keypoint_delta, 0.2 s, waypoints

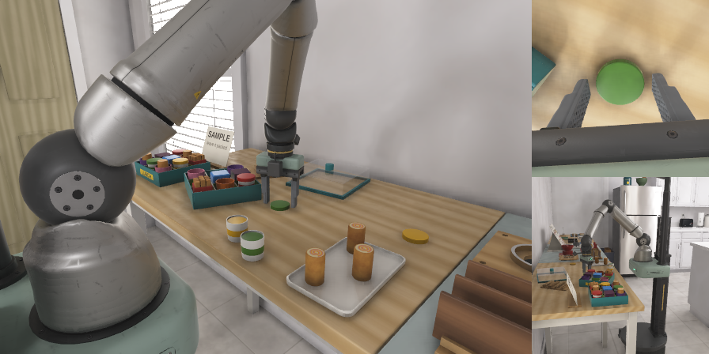R 33 320 772, 0 100 0, 92 0 -39, 64. Base. Camera 339, 0 31 95, 100 1 0

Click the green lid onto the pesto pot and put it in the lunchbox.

R500505500500500500500500500 B500501500
